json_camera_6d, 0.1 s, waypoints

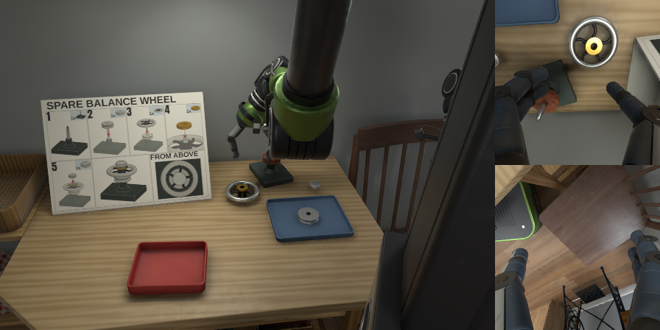R 484 40 933, -2 85 53, 37 -48 79, 126, tips 0 -75 146, 12 74 147, -12 74 147. L 15 -32 1029, -2 85 53, -100 -2 0, 75, tips 0 46 145, 12 -45 147, -12 -46 146. Base. Camera 640, 2 -85 -53
{"right": {"position": [0.484, 0.040, 0.933], "rotation": [-0.928, -0.209, 0.308, 0.371, -0.485, 0.792], "gripper": 0.126, "thumb": [0.000, -0.075, 0.146], "index": [0.012, 0.074, 0.147], "middle": [-0.012, 0.074, 0.147]}, "left": {"position": [0.015, -0.032, 1.029], "rotation": [-0.012, 0.532, -0.847, -1.000, -0.022, 0.001], "gripper": 0.075, "thumb": [0.000, 0.046, 0.145], "index": [0.012, -0.045, 0.147], "middle": [-0.012, -0.046, 0.146]}, "base": [0.000, 0.000, 0.000]}

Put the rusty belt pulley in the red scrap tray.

{"right": {"position": [0.484, 0.040, 0.933], "rotation": [-0.928, -0.210, 0.307, 0.371, -0.486, 0.791], "gripper": 0.126, "thumb": [0.000, -0.075, 0.146], "index": [0.012, 0.074, 0.147], "middle": [-0.012, 0.074, 0.147]}, "left": {"position": [0.037, -0.059, 1.045], "rotation": [0.021, 0.533, -0.846, -1.000, -0.001, -0.026], "gripper": 0.073, "thumb": [0.000, 0.046, 0.145], "index": [0.012, -0.047, 0.146], "middle": [-0.012, -0.045, 0.146]}, "base": [0.000, 0.001, -0.001]}
